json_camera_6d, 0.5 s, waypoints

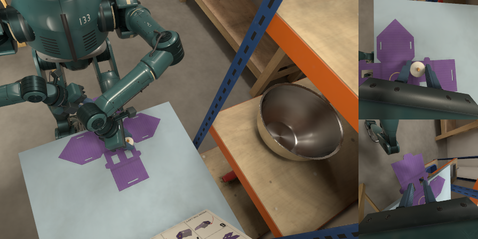R -312 -44 868, 47 20 86, 78 -56 -29, 25. L -172 75 834, 30 39 87, 24 85 -47, 36. Base. Camera 824, 16 -50 -85
{"right": {"position": [-0.312, -0.044, 0.868], "rotation": [-0.423, -0.804, 0.418, 0.777, -0.559, -0.290], "gripper": 0.025}, "left": {"position": [-0.172, 0.075, 0.834], "rotation": [0.924, -0.345, -0.164, 0.236, 0.853, -0.466], "gripper": 0.036}, "base": [0.000, 0.000, 0.000]}

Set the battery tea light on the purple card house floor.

{"right": {"position": [-0.334, -0.055, 0.860], "rotation": [-0.389, -0.819, 0.422, 0.568, -0.574, -0.590], "gripper": 0.025}, "left": {"position": [-0.207, 0.051, 0.842], "rotation": [0.880, -0.464, -0.102, 0.384, 0.821, -0.422], "gripper": 0.028}, "base": [0.000, 0.000, 0.000]}
